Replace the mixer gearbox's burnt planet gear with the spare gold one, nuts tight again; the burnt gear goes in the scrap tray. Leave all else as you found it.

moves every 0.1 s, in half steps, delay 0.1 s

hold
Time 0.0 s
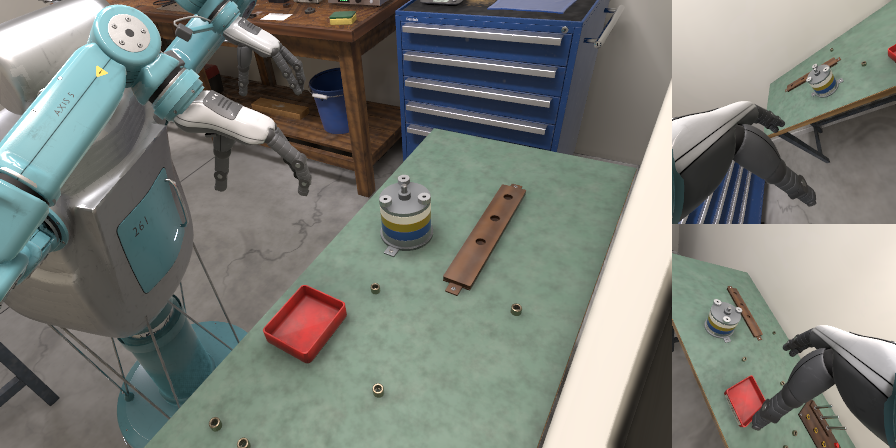C541 R464589374500600500599500483096t515488623i524605624m506606625e406566318 L455598468500600500401500517096t515512623i523394624m506394625e430572542

hold
Ri501500500
Ri502500500m501500500
Rm502500500
Rm502500500
hold
Ri501500500
hold
hold
hold
Li501500500
Li502500500m501500500
Li502500500m502500500
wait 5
B502503499
B507510495
B514520489
B520529484
B526537480
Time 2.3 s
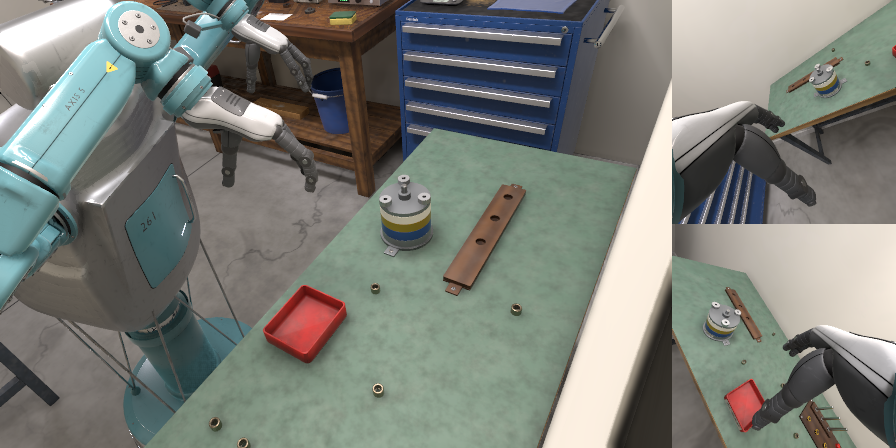C541 R468589376500600500598500481096t515488623i524605624m506606625e408566320 L461598470500600500402500519096t515512623i523394624m506394625e436572544

B531544476
B534549473
B536551472
B537552472
B537551472
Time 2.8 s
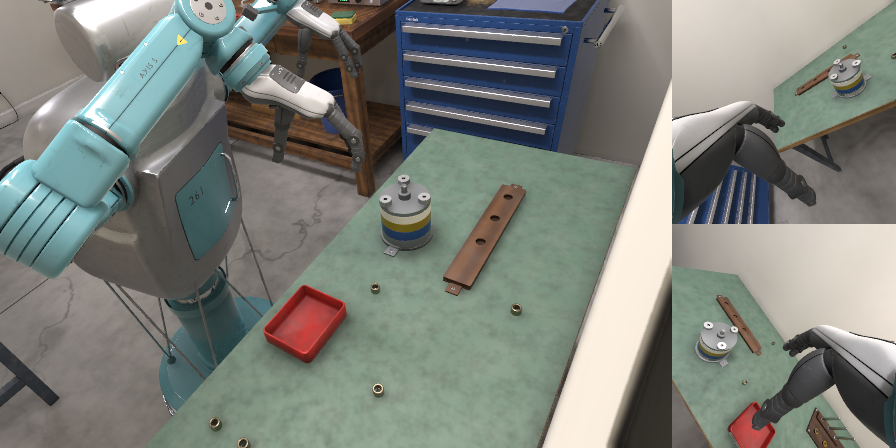C541 R484589387500600500596500471096t515488623i524605624m506606625e419566336 L487598481500600500404500529096t515512623i523394624m506394625e467572556

B535548473
B531543476
B526537479
B521530483
B515521488
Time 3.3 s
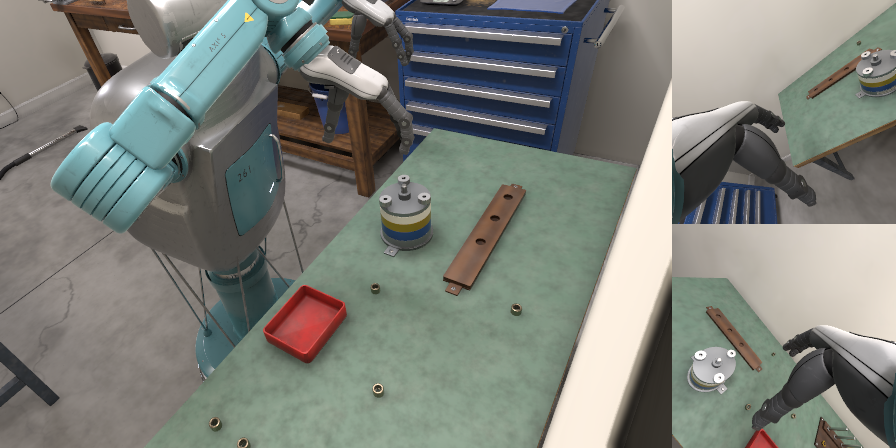C541 R501589394500600500593500462096t515488623i524605624m506606625e432566351 L512598488500600500407500538096t515512623i523394624m506394625e501572565

B508511494
hold
hold
hold
hold
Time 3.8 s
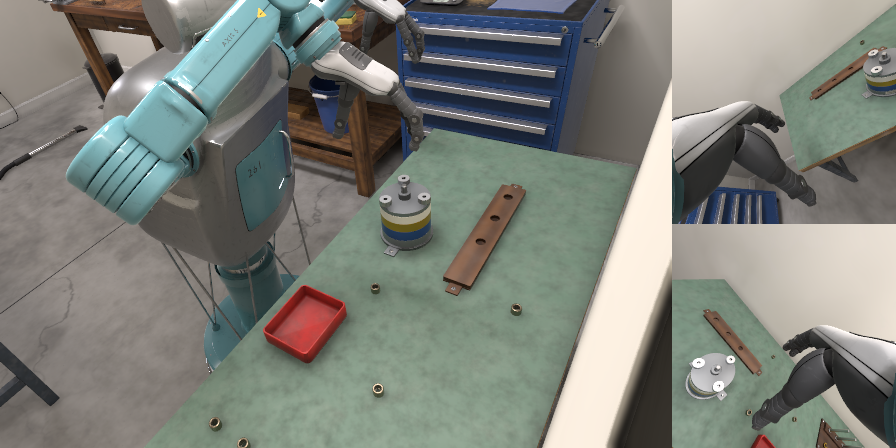C541 R504589395500600500592500461096t515488623i524605624m506606625e435566354 L516598489500600500408500539096t515512623i523394624m506394625e510572567

hold
hold
R505510512500506500500t500502501i500495501m500498500 L511510499500504500500t500498501i500505501m500502500
R512524529500512500500t500507501i500489501m500492500 L525520496500510500500t500493501i500511501m500508500
R520540547500518500500t500512501i500486501m500488500 L544534496500518500500t500488501i501514501m500512500
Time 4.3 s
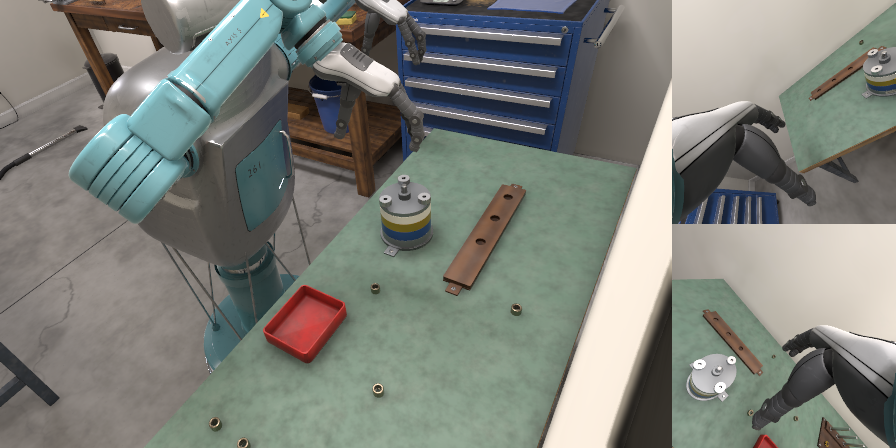C541 R505590397500600500591500458096t515489623i524602625m506605625e436566354 L518599489500600500409500541096t515511623i523398625m506395625e510573567

R525552562500524500500t500513501i500488500m500488500 L553542494500522500500t500487501i501512500m500512500
R530562575500530500500i500489500m500488500 L556546494500524500500i500511500m500512500
R532568579500534500500i500489500m500488500 L553544494500522500500i500511500m500512500
R527570569500530500500t500503498i500489500m500488500e568498565 L541534496499518499500t500497498i500511500m500512500
R522566554500522500500t500508499i500489500m500488500 L527524497499512499500t500492499i500512500m500512500
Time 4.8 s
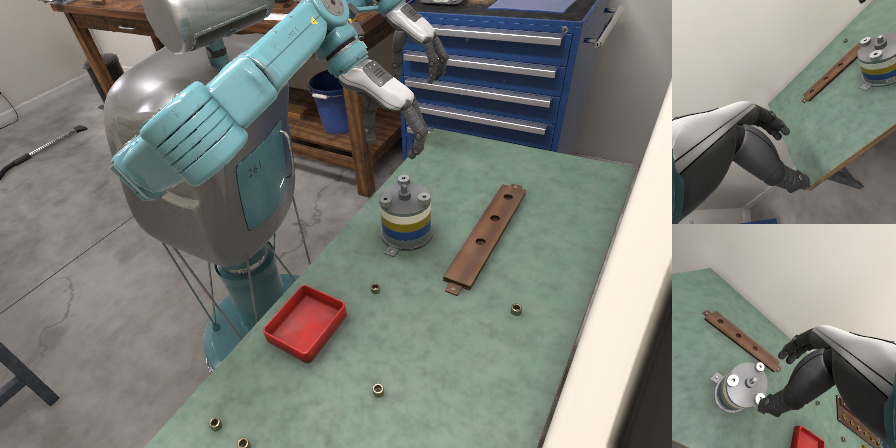C541 R512606415500600500578500437065t515504625i524582626m506585625e452565367 L532610487499600501418499558064t515496625i524418626m506415625e511583571

R513552533501514499500t500510500i500488500m500488500 L513510498t500490500i500512500m500512500
R507540517t500511500i500494500m500488500 Lt500488500i500506500m500511500
R500522506500502500500t500511500i500495500m500495500 L500500500t500489500i500504500m500505500
Rt500511500m500496500 Lt500489500m501504500
R500500500t500499500 L500500500t500497499i500504499m500503499
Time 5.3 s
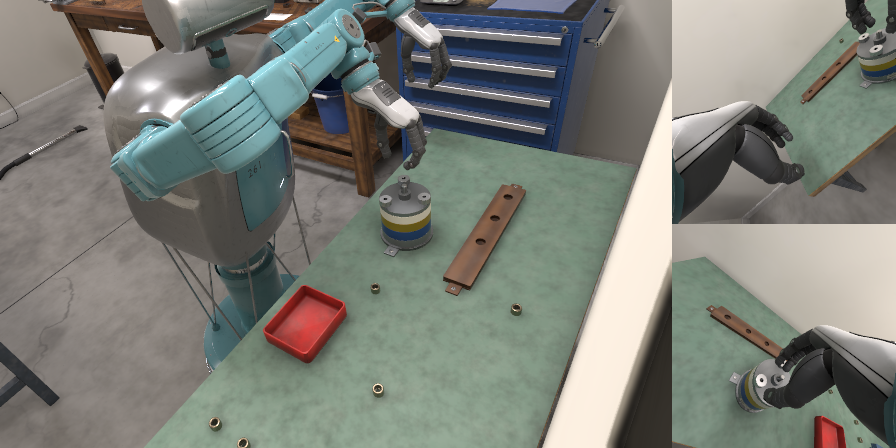C541 R514616421500600500572500430036t515519624i524569626m506570625e461567374 L534612487500600500421500561035t515481624i524431626m506430625e511586572

Rt501510498i499493498m500492498 Lt501484496i499510497m500510497
Rt500502500i500499500m500499500 Lt500497500i500499500m500501500
Rt500505500i500501500 Lt500492499i499502500m500503500
Rt500506499i500499500m500499500 Lt499504502i500495502m500496502
Rt499502500i500501500m500501500 L499498499i500497501m500497501
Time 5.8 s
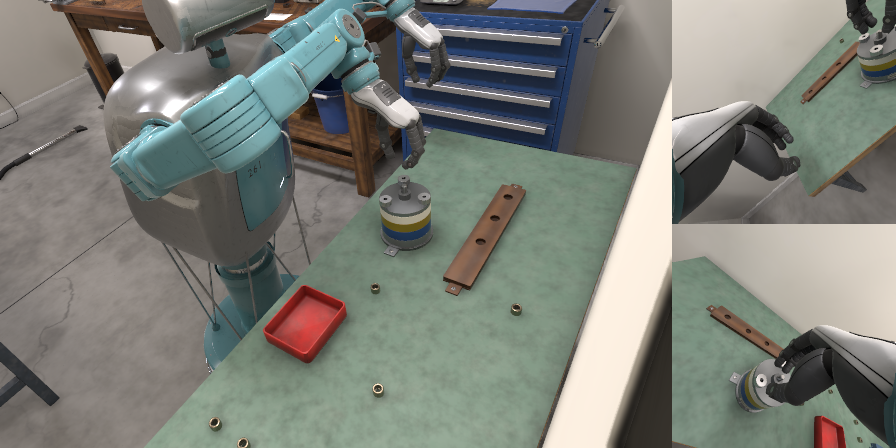C541 R514616421500600500572500430026t516525624i524566625m506566625e461567375 L534612487500600500421500561020t516470623i523435625m506436624e511586572

hold
hold
Ri500501500
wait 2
R500502500 L500502500
Re497494500 Le496492502
Re496488502 L500502500e493484505
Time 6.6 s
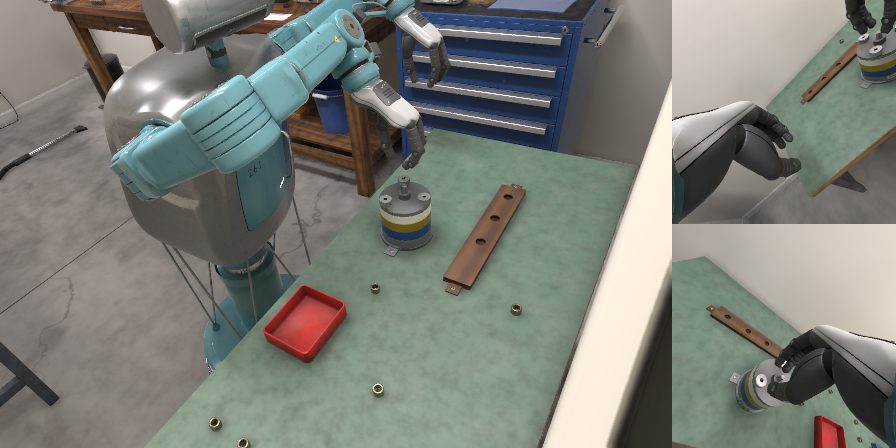C541 R514616421500600500572500430026t515526624i524567625m506567625e461567374 L534612487500600500421500561027t515474625i523432626m506432626e511586572

R500500500e496484502 Le492480506
Re497482503 L500502500e490478505
Re496480504 Le489476506
Re496482504 Le492476506
Re497482503 Le490478505
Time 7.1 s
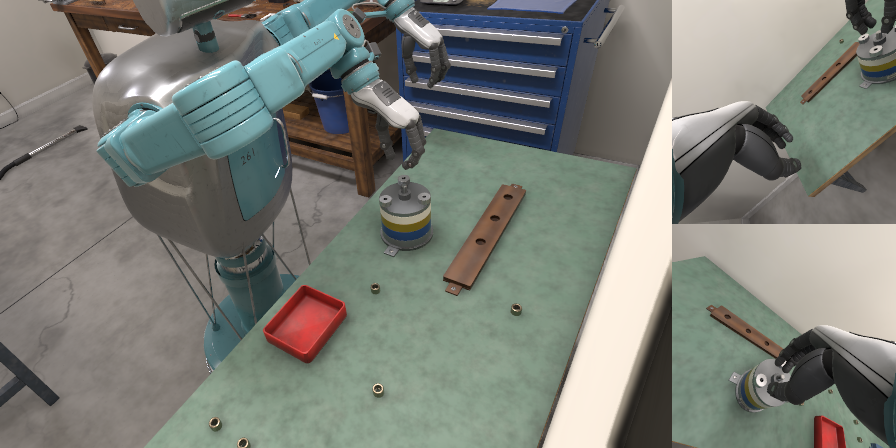C541 R514617421500600500572500430026t515526624i524567625m506567625e459563375 L534612487500600500421500561027t515474625i523432626m506432626e509580573

R500498500e496478504 L500498500e490474505
R499498501e496482504 Le490480502
Re497488503 L499500501e495486503
R501502499 Le496492502
hold
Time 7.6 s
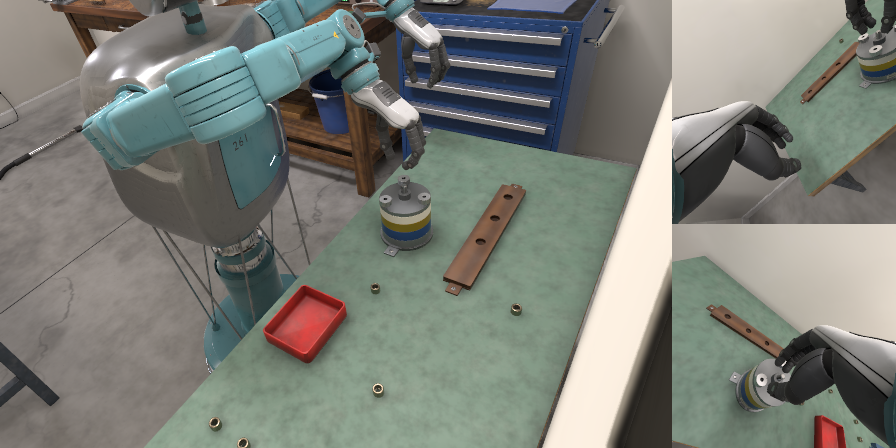C541 R514617421500600500572500430026t515526624i524567625m506567625e459558376 L534612487500600500421500561027t515474625i523432626m506432626e507575574

hold
L500500500
hold
hold
hold
hold
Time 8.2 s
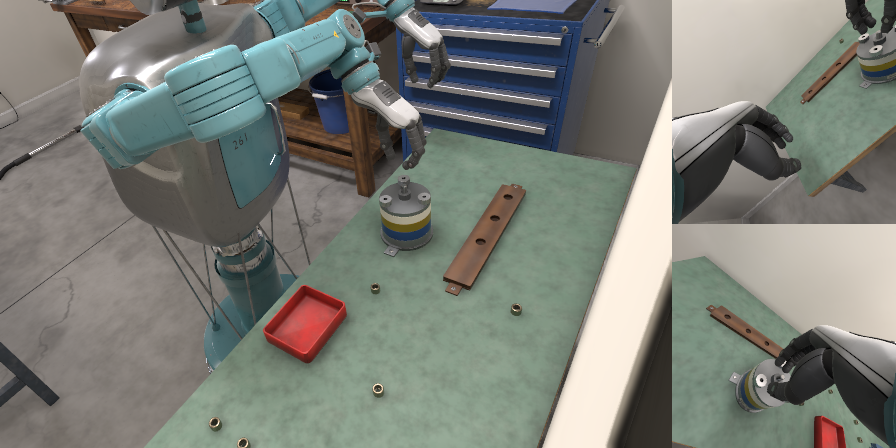C541 R514616421500600500572500430026t515526624i524567625m506567625e458558376 L534612487500600500421500561027t515474625i523432626m506432626e507574574

hold
R503516503500502500500
R505532507
R505542507501502499500
R501542501
R500536500
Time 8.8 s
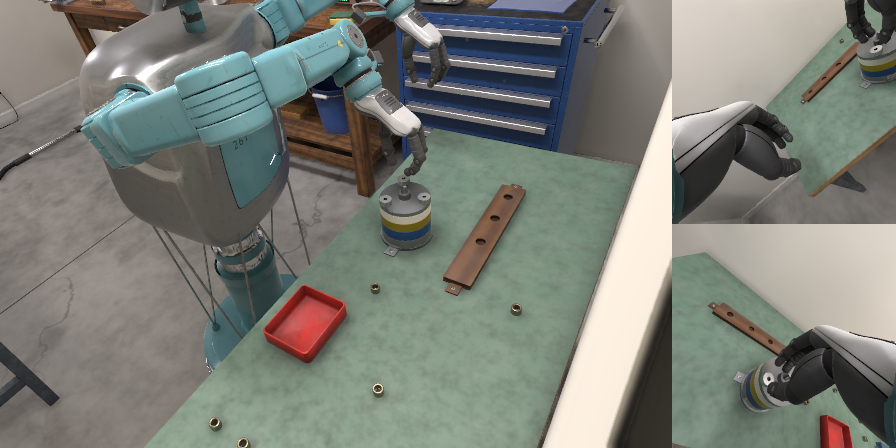C541 R515622422500600500571500429026t515526624i524567625m506567625e460561377 L534612487500600500421500561027t515474625i523432626m506432626e506574574

R500528500
R500518500
R500508500
hold
hold
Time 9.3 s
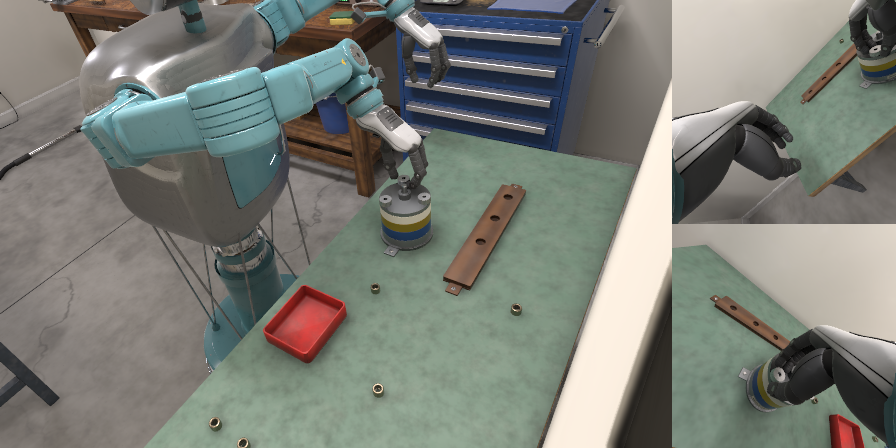C541 R515628422500600500571500429026t515526624i524567625m506567625e462564377 L534612487500600500421500561027t515474625i523432626m506432626e506574574

Rt500505500i500496500m500495500
hold
Ri500495500m500495500
Rt500504500i500495500m500498500
Rt500501500i500499500m500499500
Rt501507498i499497499m500496498
Rt502515495i499494497m500493496
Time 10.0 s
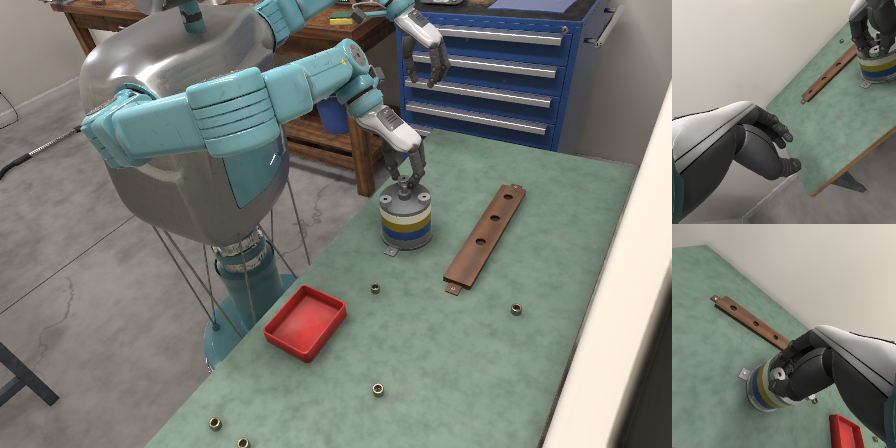C541 R515628422500600501571500429015t515532624i524562625m506562625e462564377 L534612487500600500421500561027t515474625i523432626m506432626e507574574

Rt502519494i499491497m500491496
Rt502517494
Rt502518494m499491497
Ri498491497
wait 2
R500500500500484500500
R500500500500468500500
R500498500500454500500
R500500500500446500500e469498462
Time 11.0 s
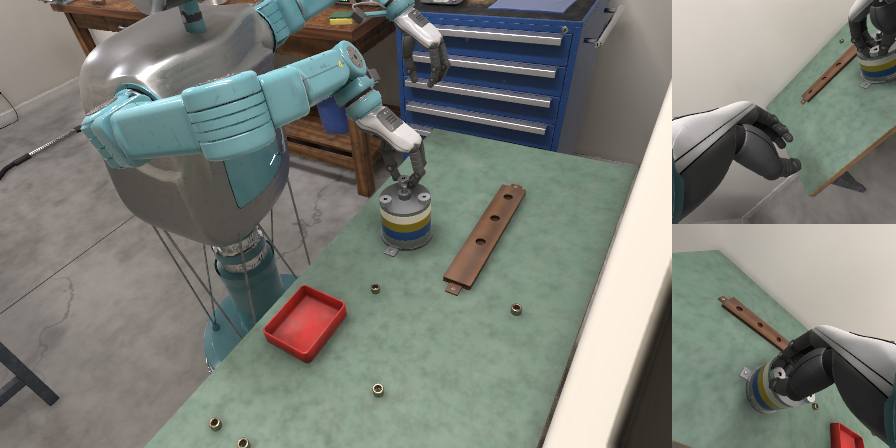C541 R515628422500600500578500438014t516533624i524562625m505561625e460565375 L534612487500600500421500561027t515474625i523432626m506432626e506574574

R500500500500436500500
R501500499500426500500
R501500499500412500500
R500500500500402500500t500518494e452516452
R500500500500404500500e461502468
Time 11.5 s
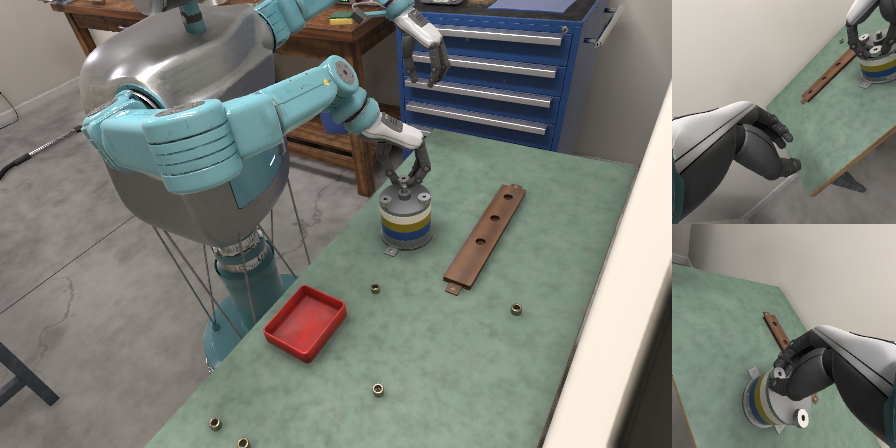C541 R515628422500600500600500495014t516533624i524562625m505561625e450567362 L534612487500600500421500561027t515474625i523432626m506432626e507574574

R500500500501412499500
R500500500501418499500
R501500499500418500500
R503500500500416500500e520540504
R500500500500412500500
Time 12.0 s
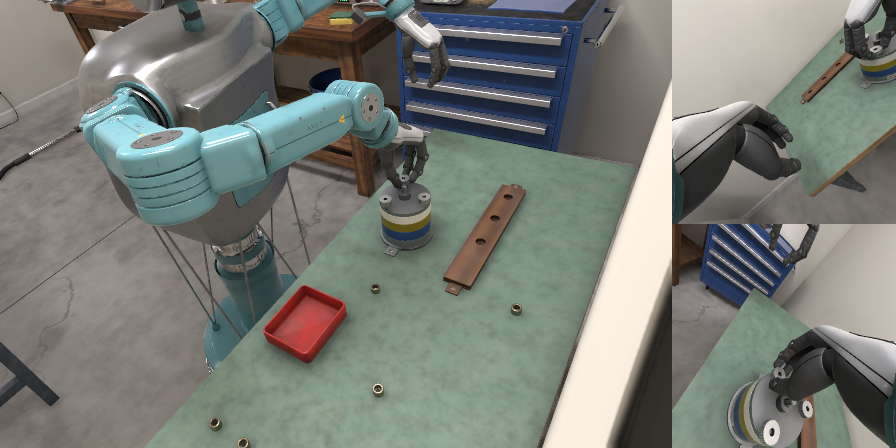C541 R515628421500600500573500568014t515533624i524562625m505561625e445572357 L534612487500600500421500561027t515474625i523432626m506432626e506574574

R500500500500402500500
R501500501499394499500e560536550
R501500501499390499500
R501500501499388501500
R501500501499388501500e574504600
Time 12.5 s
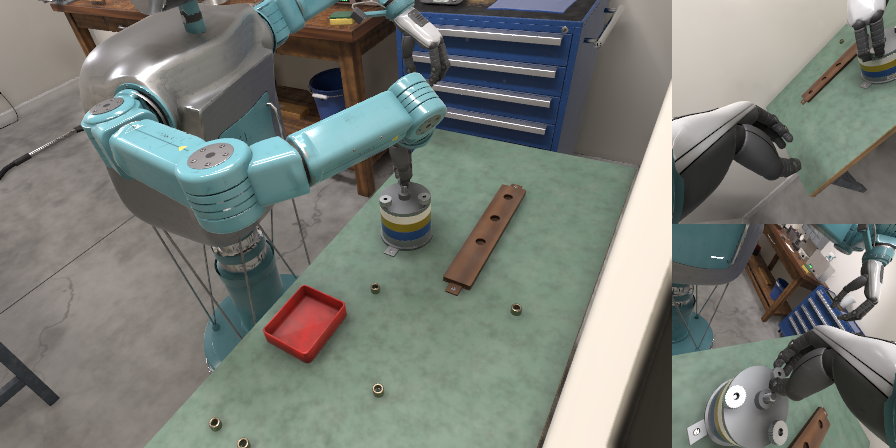C541 R515628421500600500494500600014t516533624i524562625m505561625e457582366 L534612487500600500421500561027t515474625i523432626m506432626e506574574

R499500501499408501500
R499500501497450500500
hold
Rt499518494m501493497
L500500500
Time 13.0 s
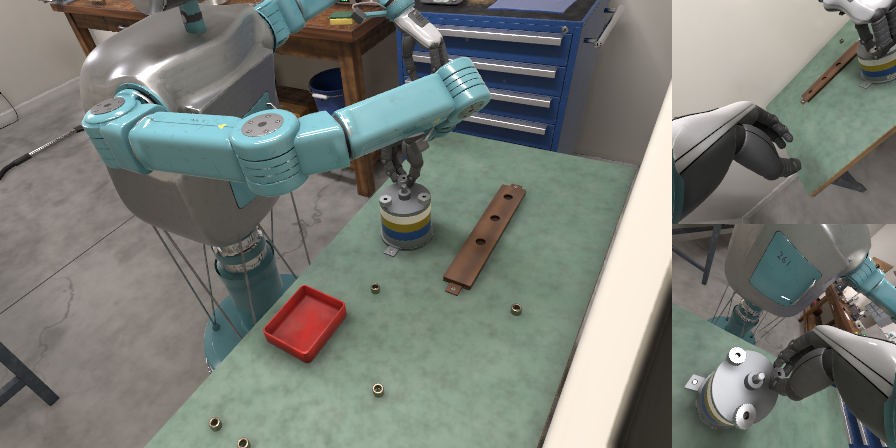C541 R516628421500600501437499578014t516533624i524562625m505561625e468583382 L534612487500600500421500561027t515474625i523432626m506432626e507574574

hold
hold
R500498500t500510497i499495499m500495498
R500494500500506500500t500501500i500499500m500499500
R499488499500548500500t500499500i500501500m500501500
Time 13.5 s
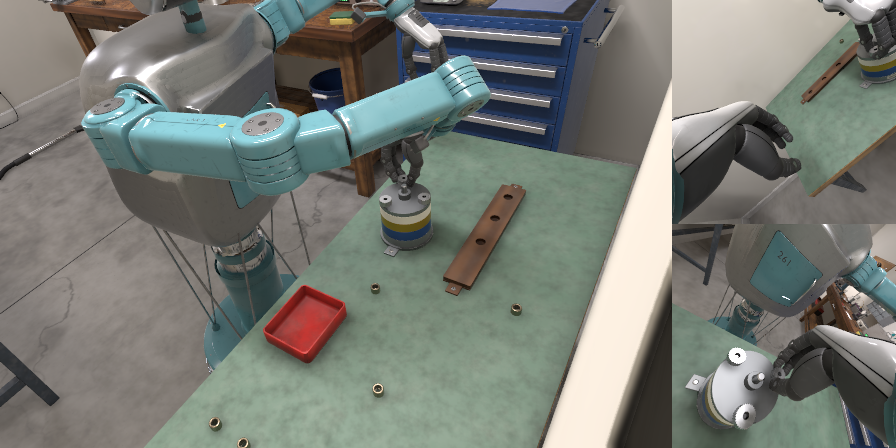C541 R516628421500600500437500578014t515532624i524562625m507562625e469583383 L534612487500600500421500561027t515474625i523432626m506432626e507574574

R499480499500592500500t500499500i500502500m500501500e444486413
R497478497500614500500t500499499m500502499e425478401
R499484499500618500500t500498500i500503500m500502500e423476412
R499494501501614499500t500496500m500504500e428468431
R499498501501606499500i500502500e436450451
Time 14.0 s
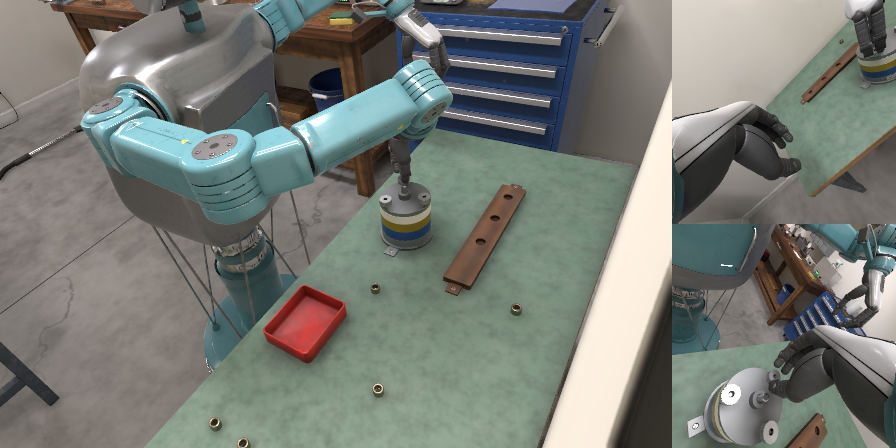C541 R515624421499600499507501600020t515530624i524565625m507564625e455579364 L534612487500600500421500561027t515474625i523432626m506432626e507574574

R499498501503596497500e449434473
R500498500501584499500i500501500
R500498500503578500500
R499500501503578500500
R499500501501580501500e502460518
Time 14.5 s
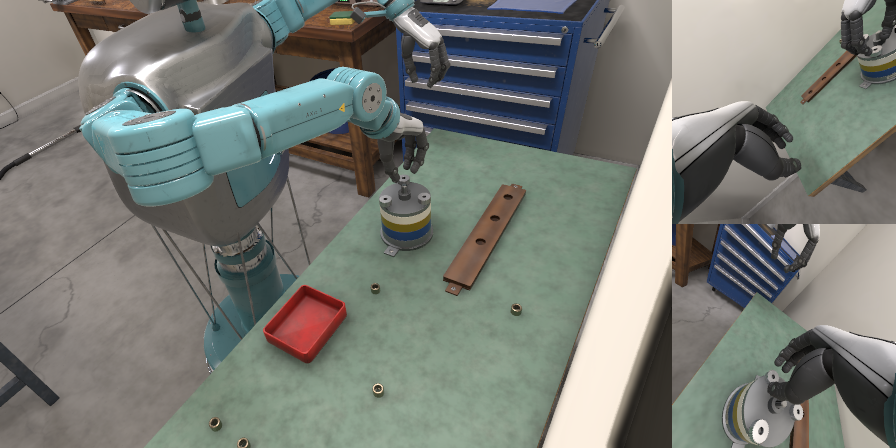C541 R515624421500600499579500561025t515527624i524567625m507567625e444564358 L534612487500600500421500561027t515474625i523432626m506432626e506574574

R499500501500580500500e518500513
R501500501500590500500e537518522
R503500500501604499500
R503504503501616499500e564482573
R503514503500620500500
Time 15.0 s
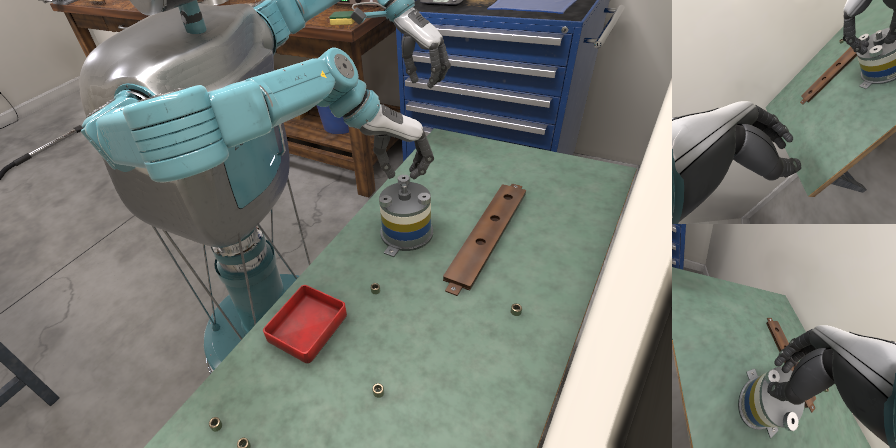C541 R515624421500600501599501486025t515527624i524567625m507567625e450561365 L534612486500600500421500561027t515474625i523432626m506432626e507574574

R501520501497596500500t501505500i500495500m500495500e557492577
R500520500497548500500e531500544
R499510499500514500500i500495500m500495500
Rt500499500i500495500m499500500
Ri500497500
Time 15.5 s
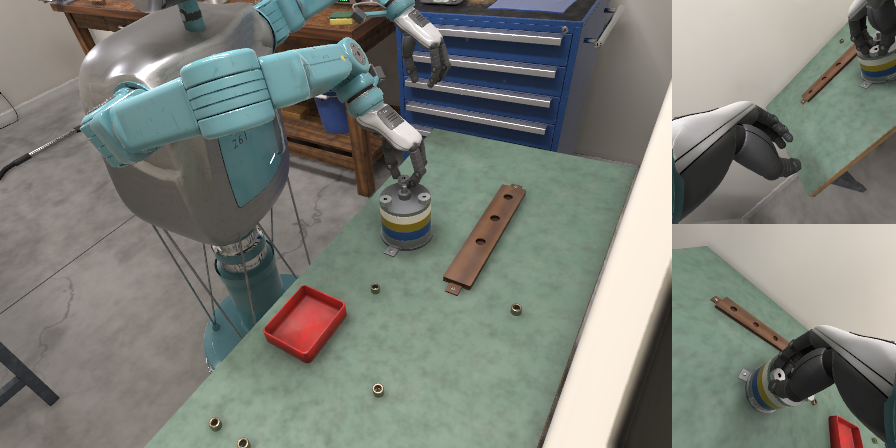C541 R515628422501600500571500430018t515530624i524563625m507563626e461559379 L534612487500600500421500561027t515474625i523432626m506432626e506574574

Rt500504499i499498499m500497499
R500502500t501509498i499496498m500495498
R500502500500492500500t500506499i499498499m500497499
R500502500500452500500t500506499i499497499m500497499
R499502499500408500500t500507498i499496499m500496499
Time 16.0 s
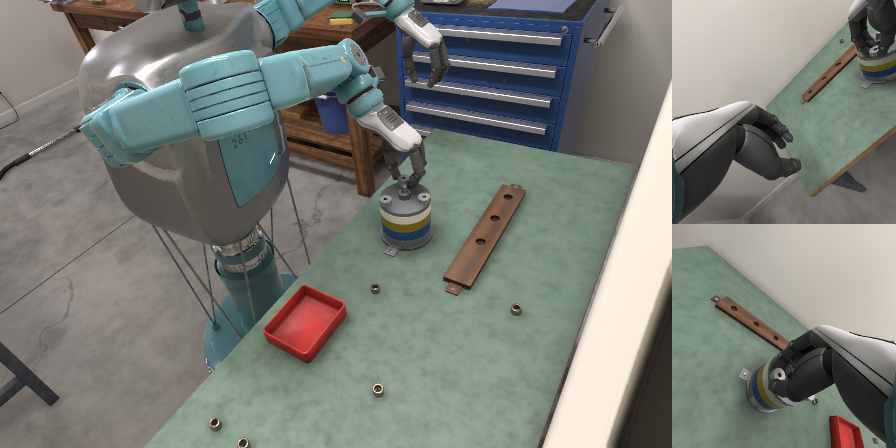C541 R515628422501600500572500431016t515531624i524561625m506562625e461560378 L534612487500600500421500561027t515474625i523432626m506432626e506574574

R499502499500386500500t500509498e436518419
R499502499500384500500t500510497i499495498m500495498
R499502499500396500500t500511497i499494498e447510448 Le501502501
R500500497500410500500m500494498
R501500499500418500500
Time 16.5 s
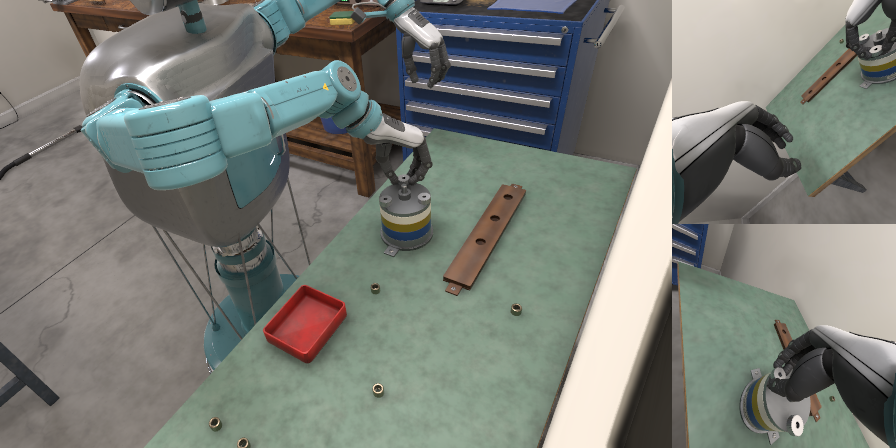C541 R515628422500600500599500515015t516532624i524561625m506562625e447563361 L534612487500600500421500561027t515474625i523432626m506432626e507574574

R501502499501422501500
R501500499503422500500e502554486
R501502499500422500500
R501502499500414500500
R501502499500406500500
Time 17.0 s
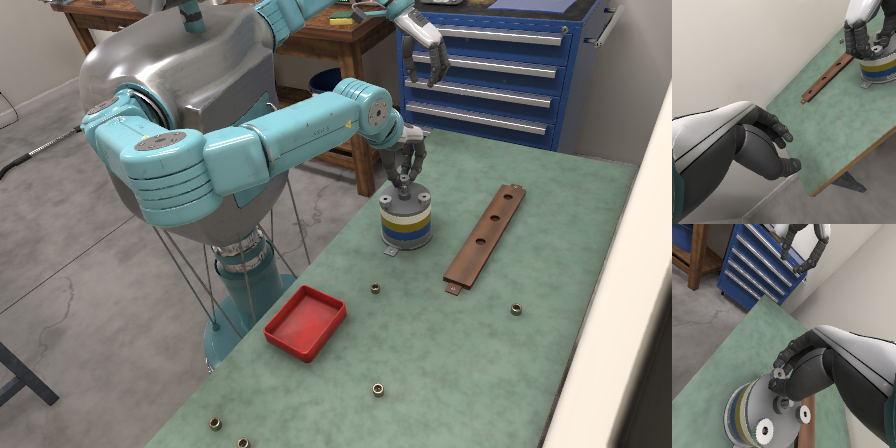C541 R515628421499600500564500576015t516532624i524561625m506562625e446573357 L534612487500600500421500561027t515474625i523432626m506432626e506574574

R501502499500396500500
R501502499499386499500
R503502500499380499500e579514589
R501502501499380499500
R501500501500406500500t499505498i499497499m500497499
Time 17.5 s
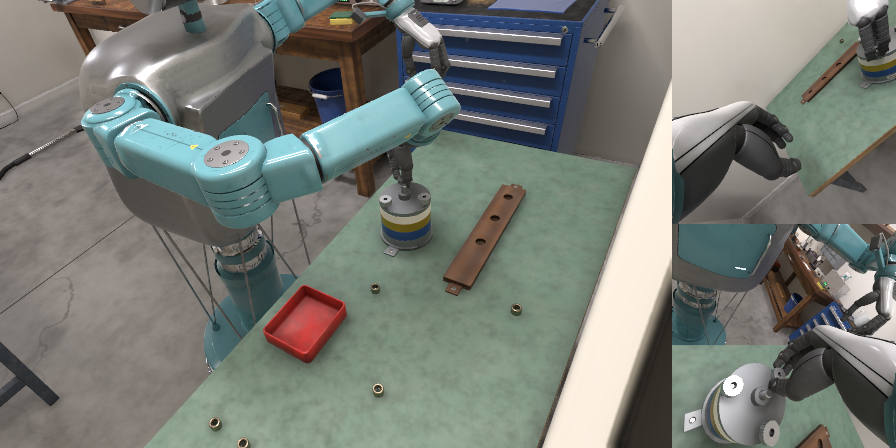C541 R515628421500600501475499597015t516532624i524561625m506562625e461584371 L534612487500600500421500561027t515474625i523432626m506432626e507574574

R500498500499452501500t499500500i500500501m500501500
R500492500497512500500t500499500i500501500
R500484500496570499500t500499500i500502500m500502500e459486434
R500480497497606500500t500499500i500502500m500502500e432480405
R497484497500618500500t500498500i500503500m500503500e422478404
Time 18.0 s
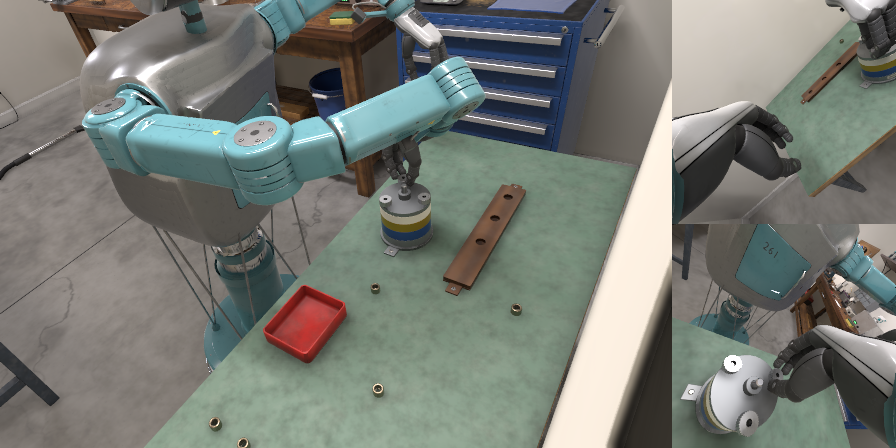C541 R516626422500600500456500590019t516530624i524563625m506563625e465583376 L534612487500600500421500561027t515474625i523432626m506432626e507574574

R499490499500618500500t500497500i500503500m500504500e420472418
R500496500500612500500e430458440
R499496501501604499500t499498500e444440464
R499498501501592499500i500501500
R499498501501582499500
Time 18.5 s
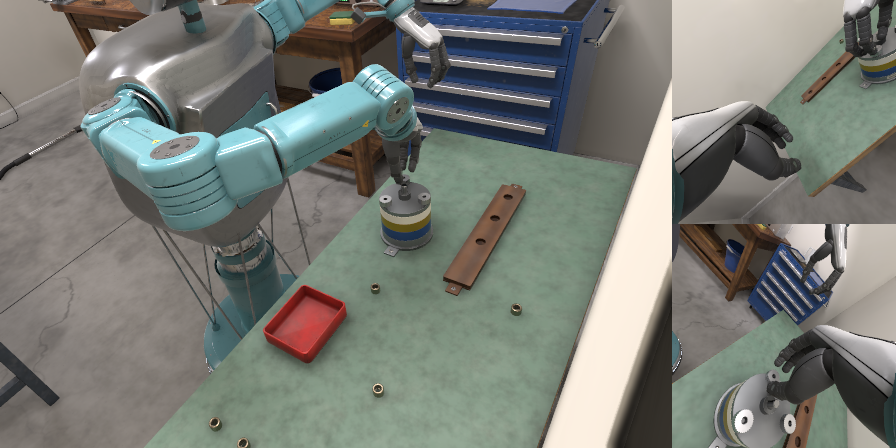C541 R515624421499600499554501584025t516527624i524567626m506567625e447573358 L534612487500600500421500561027t515474625i523432626m506432626e507574574

R499500501501580499500
R499500501501580499500
R500500503501580501500e515492513
R501500501501586501500e534520516
R503500500500600500500
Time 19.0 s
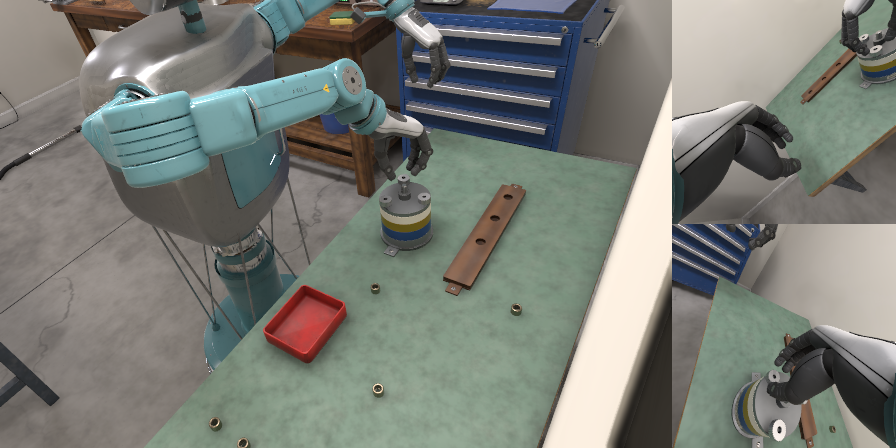C541 R515624422500600500596500527026t515526624i524567626m506567625e445562360 L534612487500600500421500561027t515474625i523432626m506432626e507574574

R501502501500614500500
R503510503499620499500
R501520501499606499500t500504500i500495500m500496500e564494581
R500520500499562499500t500505500i500494500m500495500
R499514499500522500500t500505500i500494500m500495500
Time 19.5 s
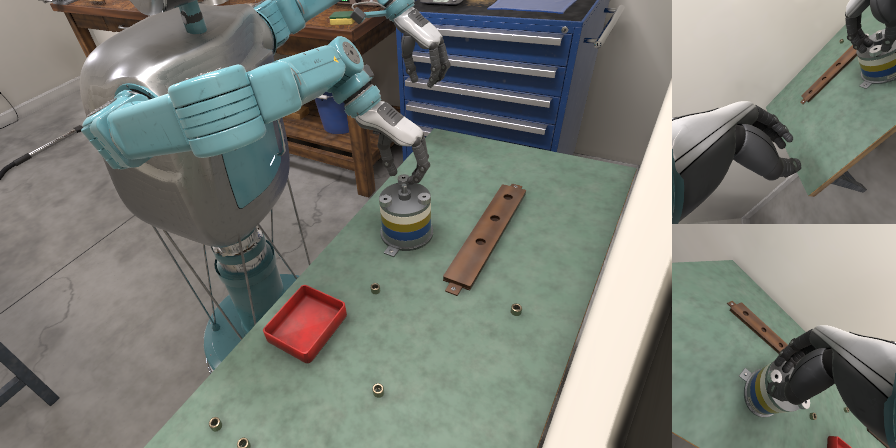C541 R515626422500600500577500437025t515527624i524566626m506567625e460562375 L534612487500600500421500561027t515474625i523432626m506432626e507574574

R499508499t500504500i500494500m500495500
Rt500499500i500499500m500495500
Rt500503499i499497499m500499499
Rt501509497i499496498m500498498
Rt501514496i499493497m500496497
R499502501500466500500t501511497i499494498m500496498
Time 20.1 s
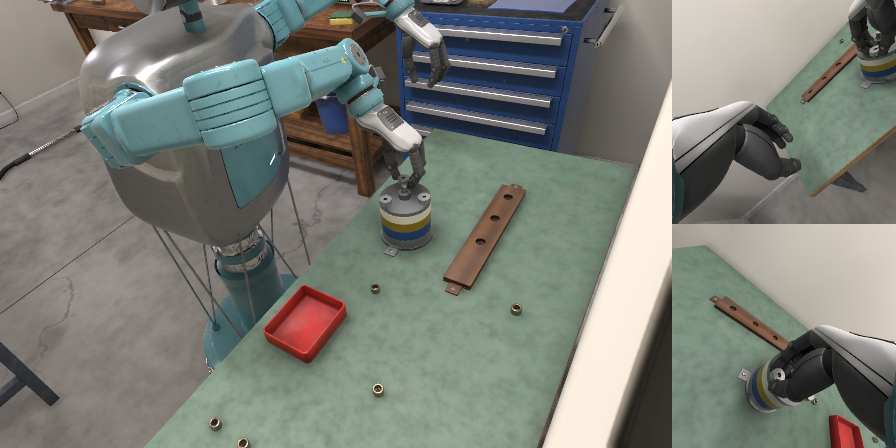C541 R515628422501600500571500429016t515530624i524561626m506562625e461562378 L534612487500600500421500561027t515474625i523432626m506432626e507574574

R500500500500418500500
R499500499500388500500m500495498e437510420
R499500499500382500500t501511497i498493498
R500500500500392500500t501512497e441512440
R499500499500406500500
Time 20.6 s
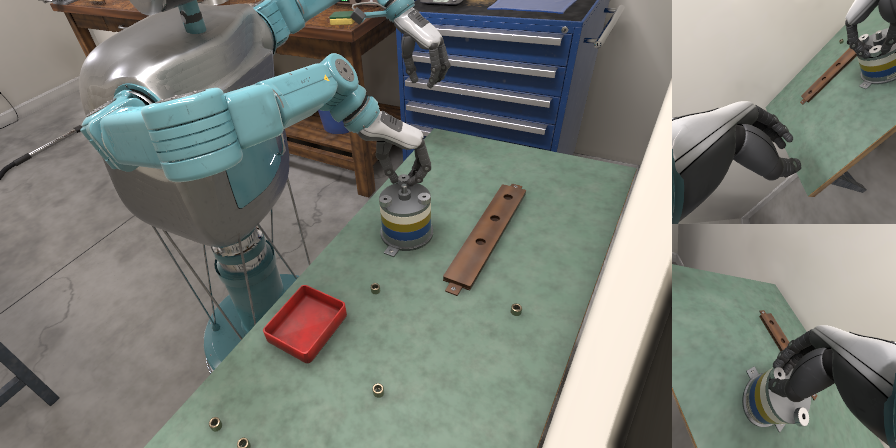C541 R515628422500600500600500492015t516532624i524561625m507562625e450564364 L534612487500600500421500561027t515474625i523432626m506432626e507574574

R499500499500414500500
R501502499501418501500
R501500499501422501500e499526492
R501500499500422500500
R501502499499416499500
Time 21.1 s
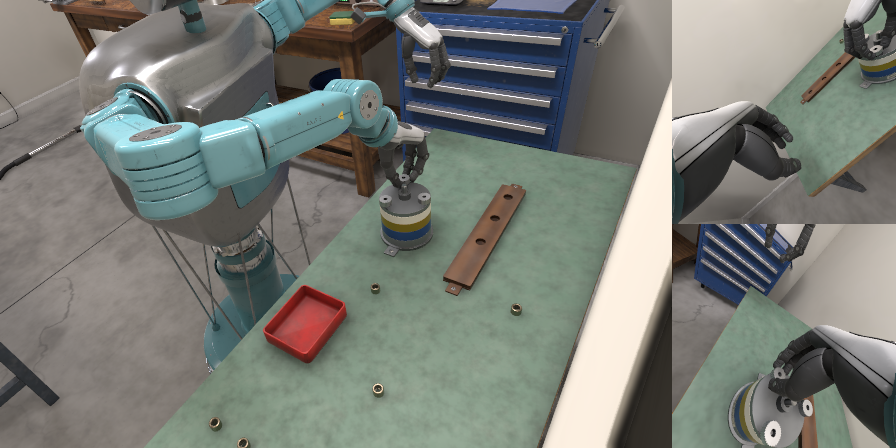C541 R515628421499600501576500565015t516532624i524561626m507562625e445570357 L534612487500600500421500561027t515474625i523432626m506432626e507574574

R500502500500406500500
R500502500500398500500e556544542
R501502499500390500500
R500500500499382499500e576516583
R500502500499380499500
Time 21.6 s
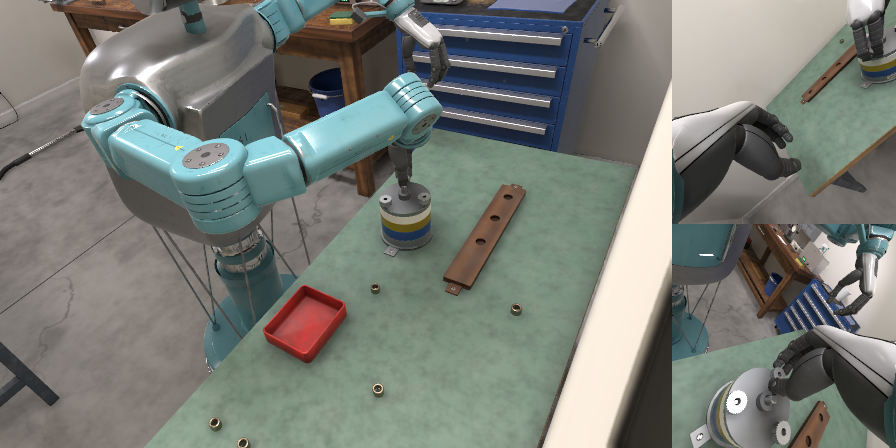C541 R515628421499600500501500600015t516532624i524561626m507562625e456582365 L534612487500600500421500561027t515474625i523432626m506432626e507574574

R500500500500398500500t500507498i499495499m500497499
R500498500500442500500t500501500i500499500m500499500
R500494500499498499500t500499500i500501500m500501500
R500486497496560499500t500499500i500502500m500502500e465484443
R500480497497602500500t500499500i500503500m500503500e439478409
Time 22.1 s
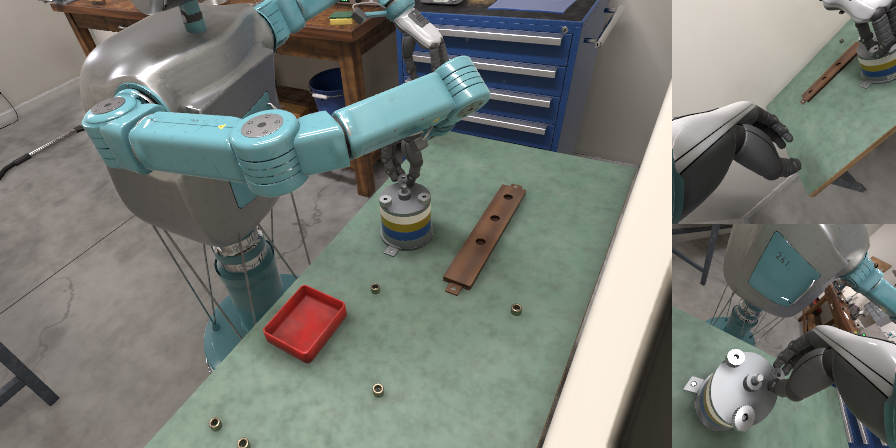C541 R515627422499600501440499580017t516530625i524562626m507562625e468583381 L534612487500600500421500561027t515474625i523432626m506432626e507574574

R499482499500618500500t500498500i500503500m500503500e425478404
R499488499501618499500t500497500i500504500e421472417
R500494500501610499500t499498500m500502500e430464438
R499498501501604499500t499498500e441440461
R499500501501592499500
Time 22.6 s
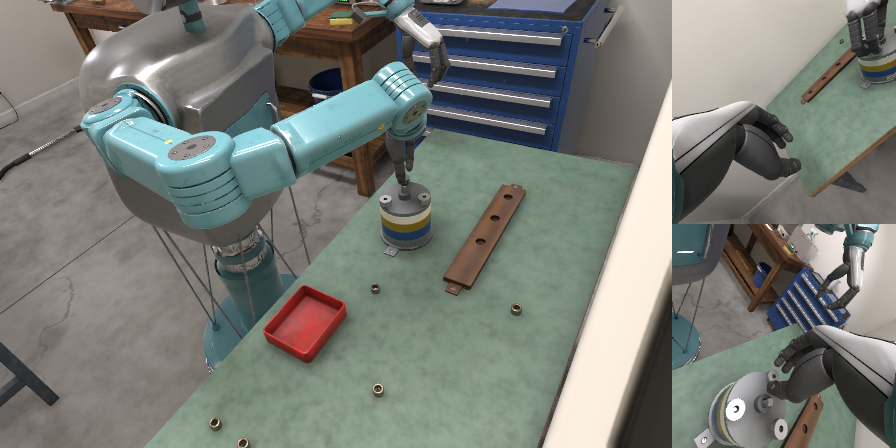C541 R515624421499600499532501595024t516527625i524567626m507566625e451576360 L534612487500600500421500561027t515474625i523432626m506432626e506574574

R499498501501582499500
R499498501503578500500e482434511
R499498501503578500500
R499500501500578500500e505468518
R500502500500578500500e520512510
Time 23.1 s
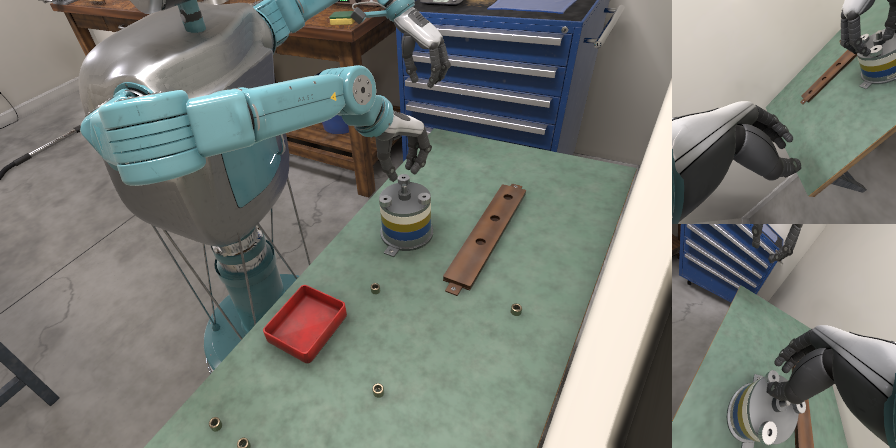C541 R515624422500600500589500546026t515526625i524568626m507567625e443558360 L534612487500600500421500561027t515474625i523432626m506432626e506574574

R503500500500590500500
R503498500501608499500
R502504504501618499500
R503516503500618500500t500502500i500497499m500499500
R501522501497586500500t500506500i500493499m500496500
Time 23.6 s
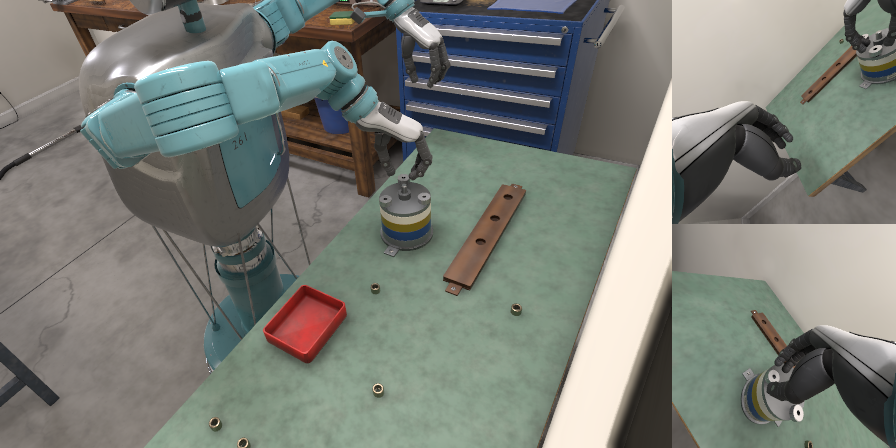C541 R515624422500600501592500461026t515526625i524568626m507567625e454557371 L534612487500600500421500561027t515474625i523432626m506432626e507574574

R500518500497540500500m500496500
R499510499t500505500i500495500m500495500
Rt499500500i500498500m499500500
Rt500505498m500499499
Rt500510497i499497499m500497499
